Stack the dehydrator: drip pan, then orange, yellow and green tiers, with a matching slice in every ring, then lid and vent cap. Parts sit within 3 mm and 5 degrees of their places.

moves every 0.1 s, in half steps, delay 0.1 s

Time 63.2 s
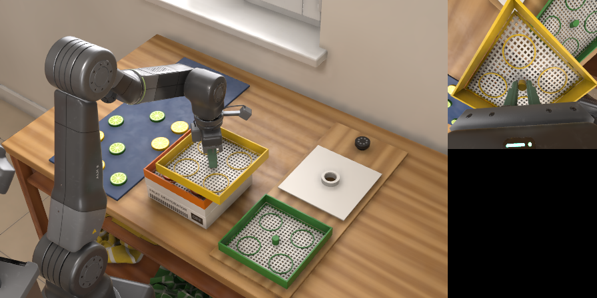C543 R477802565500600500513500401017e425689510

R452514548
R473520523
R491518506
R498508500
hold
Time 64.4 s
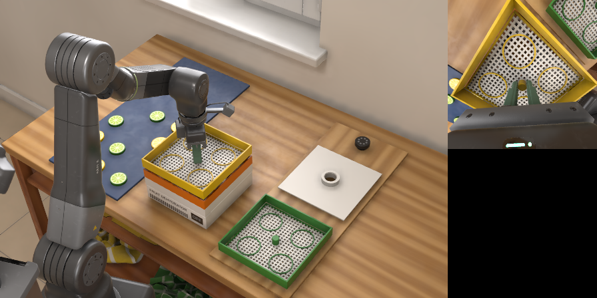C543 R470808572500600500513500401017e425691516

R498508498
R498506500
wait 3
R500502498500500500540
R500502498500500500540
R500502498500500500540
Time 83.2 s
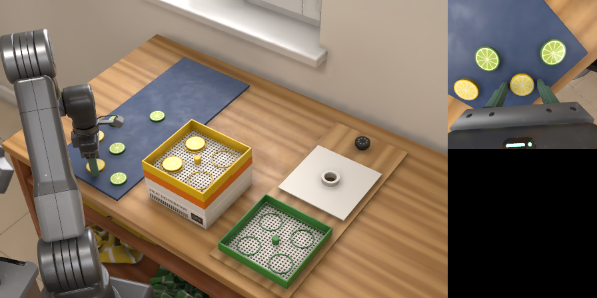C543 R397834595500600500514500401063e393702539

hold
hold
hold
hold
R500488498
R500468498
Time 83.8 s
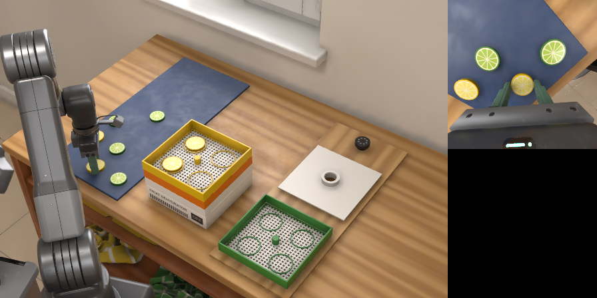C543 R397833595500600500514500401048e393701538

R507442495
R522418492
R541410490
R558414485
R569420483
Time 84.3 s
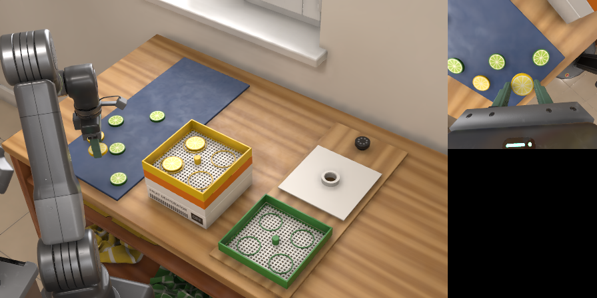C543 R405813593500600500514500401048e399693524

R573422482
R575424480
R575424480
R583440482
R594468478
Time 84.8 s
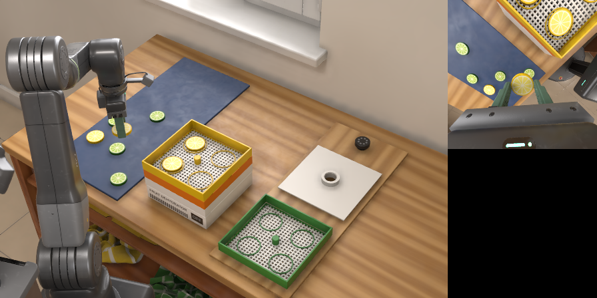C543 R426793588500600500514500401048e408687511

R603490476
R605498476
R605500476
R603500476
R603500476
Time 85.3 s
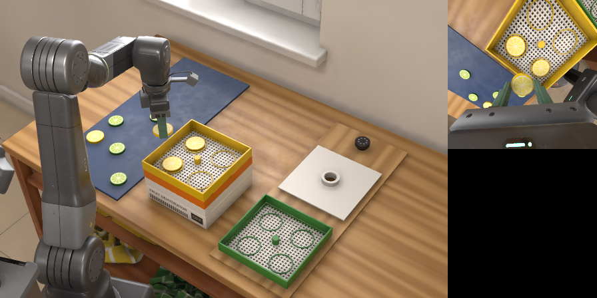C543 R454792581500600500514500401048e416688511

R605500476
R605500474
R603504474
R588524479500502498500
R562558486
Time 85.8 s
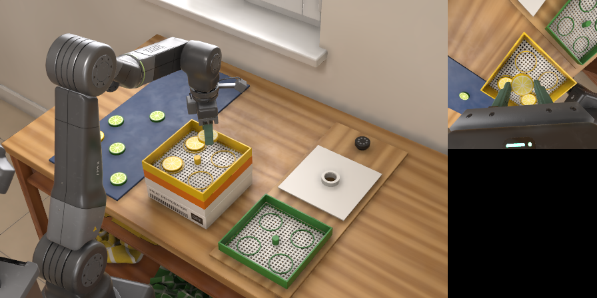C543 R482795575500600500513500401048e428691515

R534574493
R511566496
R498544498
R496524497
R496510497
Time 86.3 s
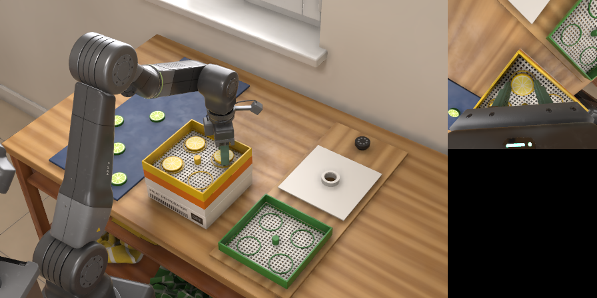C543 R487810574500600500513500401048e434695522

hold
hold
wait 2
R498498500500500500515
hold
hold
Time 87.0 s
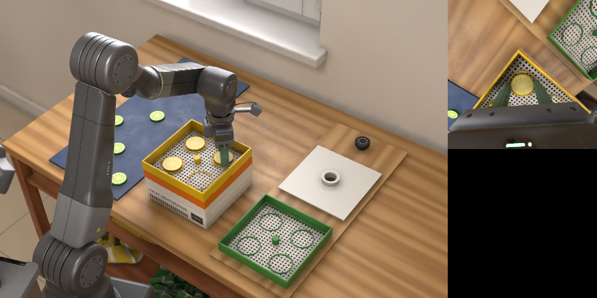C543 R487810574500600500513500401060e434695522

hold
R498496498
R498480498
R496460499
R485436505
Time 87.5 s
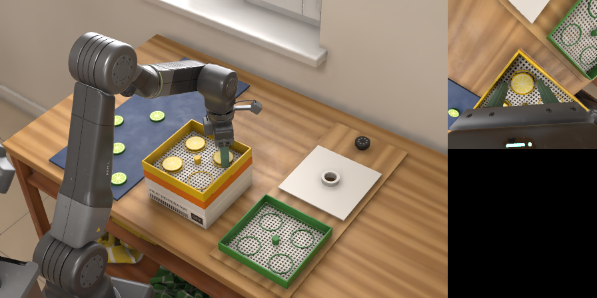C543 R486806574500600500513500401063e433694520

R468422516
R439444529
R416478542
R407496549
R407498549
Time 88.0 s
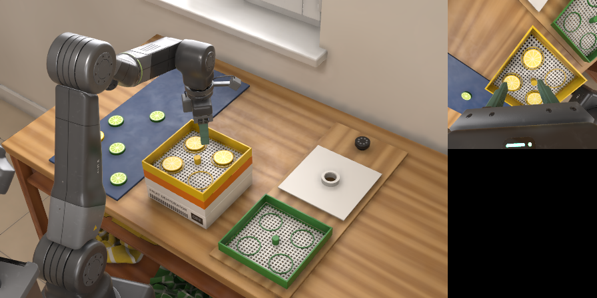C543 R469795583501600500513500401063e423691517

R407498549
R407498549502500502500
R407500547
R407502547
R407508547
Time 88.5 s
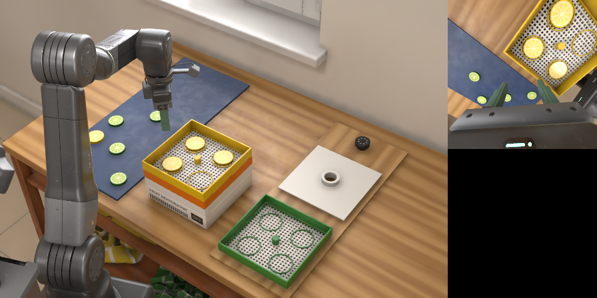C543 R444795597500600500513500401063e414692522

R409516547
R412528544
R416540542
R418546543
R420548541
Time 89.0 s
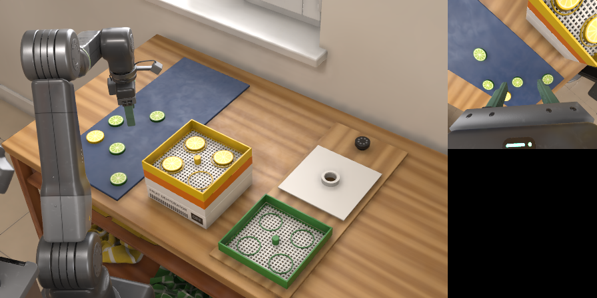C543 R420804610500600500513500401063e405697533

R421550539
R420550541
R420550541
R423552540
R437560532
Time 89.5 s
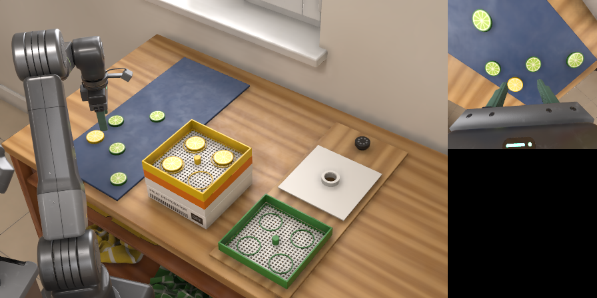C543 R398818622500600500513500401063e395707546

R457564522
R478554510
R494536501
R502516498
hold
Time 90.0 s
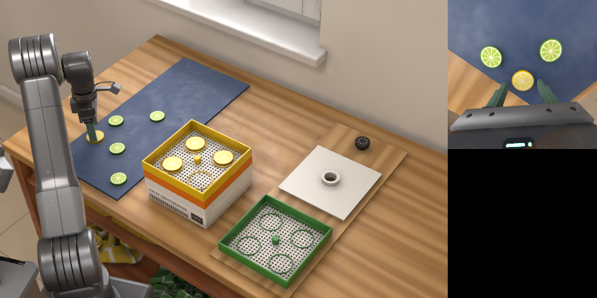C543 R392831626500600500513500401063e391714553

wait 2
R501498496
hold
R501506496
R501512496
R501514496
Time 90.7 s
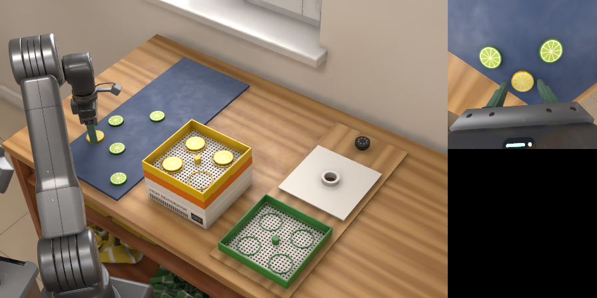C543 R392832625500600500513500401063e391715554

R502512498
R502506498
hold
hold
hold
R500498498500498500483
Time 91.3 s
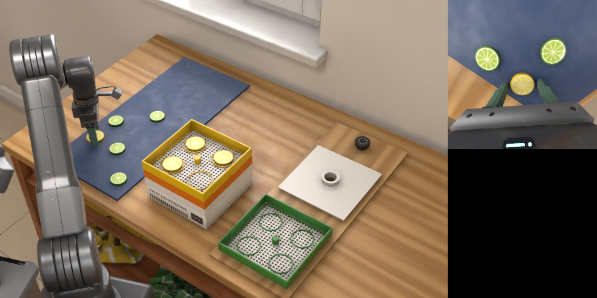C543 R392834625500600500513500401063e391715554

hold
hold
hold
hold
hold
R501496496
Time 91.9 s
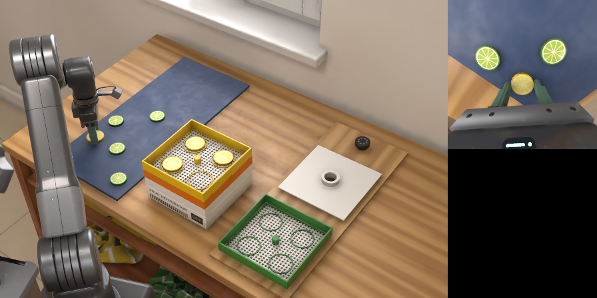C543 R392834625500600500514500401048e390715554

R501480496
R505460497
R517436485
R532420472
R550424455
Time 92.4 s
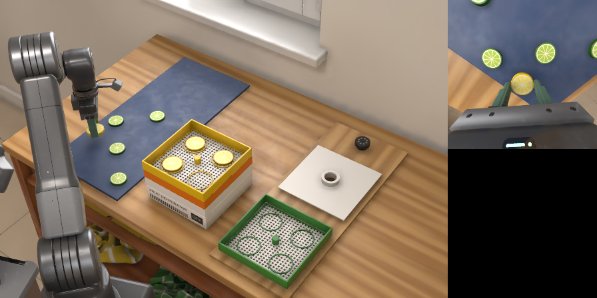C543 R397819621500600500514501401048e393708547

R562436445
R569444440
R569446440
R569446440
R569446438
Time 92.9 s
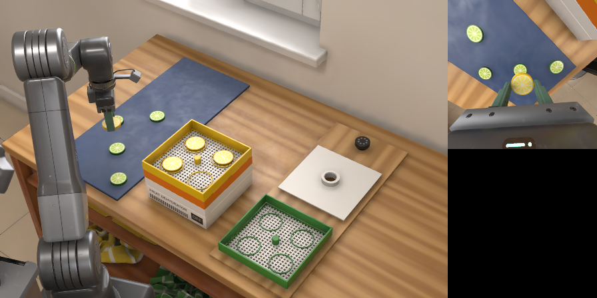C543 R415804605499600500514501401048e403696530

R569446438
R569448438
R572458437
R574468433
R577482432
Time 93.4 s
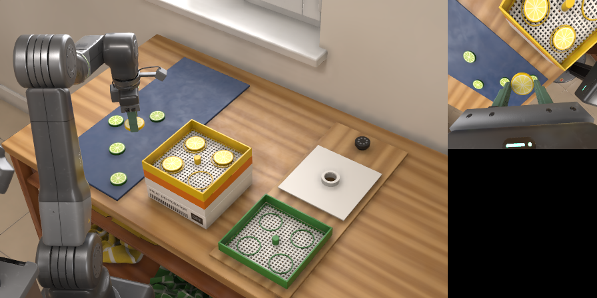C543 R433794590499600500514501401048e410688513

R579494430
R579500430
R579500430
R579500430
R579498432
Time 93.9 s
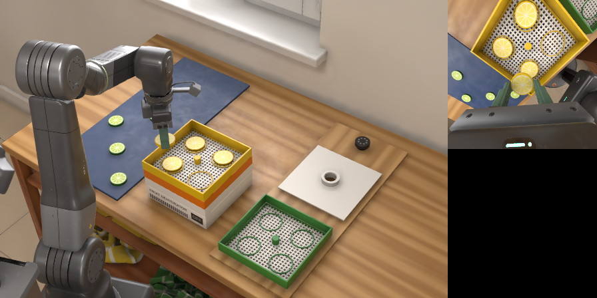C543 R455793570499600500514501401048e415685503

R577502432
R574510435
R559540449
R537568467
R517568485
